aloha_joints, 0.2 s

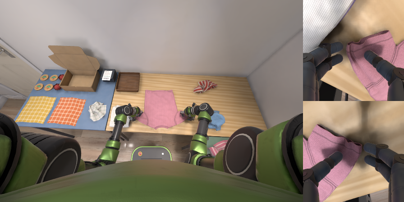R joints 24 -7 91 40 -85 86, 411 -292 27, 0 0 -100, -42 -91 0, 35, tips 0 -27 145, 12 25 147, -12 25 146. L joints -7 -12 96 35 -61 118, 410 125 27, 0 0 -100, 53 -85 0, 35, tips 0 27 146, 12 -25 146, -12 -25 147. Torso joints 757. Base. Head 0 63. Camera 95 0 943, 45 0 -89, 0 -100 0
[-0.122, -0.214, 1.677, 0.609, -1.064, 2.060, 0.27, 0.000, 0.027, 0.146, 0.012, -0.025, 0.146, -0.012, -0.025, 0.147, 0.425, -0.122, 1.592, 0.706, -1.486, 1.510, 0.27, 0.000, -0.027, 0.145, 0.012, 0.025, 0.147, -0.012, 0.025, 0.146, 0.757, 0.000, 0.000, 0.000, 0.001, 1.099]

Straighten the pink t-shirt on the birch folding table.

[-0.121, -0.218, 1.723, 0.601, -1.107, 2.074, 0.27, 0.000, 0.026, 0.146, 0.012, -0.025, 0.146, -0.012, -0.025, 0.147, 0.427, -0.123, 1.634, 0.704, -1.524, 1.527, 0.27, 0.000, -0.027, 0.145, 0.012, 0.025, 0.146, -0.012, 0.026, 0.146, 0.757, 0.000, 0.000, 0.000, 0.001, 1.099]
